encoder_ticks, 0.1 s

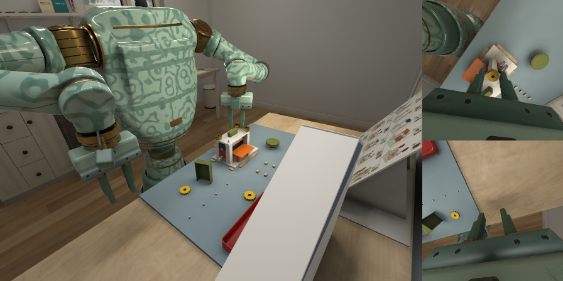R joints 105 74 -111 128 111 -93 86, 366 -326 159, 0 0 -100, -9 -100 0, 34. L joints 54 41 -66 133 112 -134 -111, 325 154 121, -1 0 -100, 88 47 -1, 32. Torso joints 328. Base. Camera 739 -423 450, -61 63 -49, 74 67 -7
3241,2893,784,3499,3312,990,3029,34,2666,2519,1300,3566,3328,521,788,32,328,0,0,2048

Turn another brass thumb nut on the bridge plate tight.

3242,2894,784,3500,3314,988,3030,34,2707,2528,1257,3566,3314,565,1101,32,327,0,0,2048
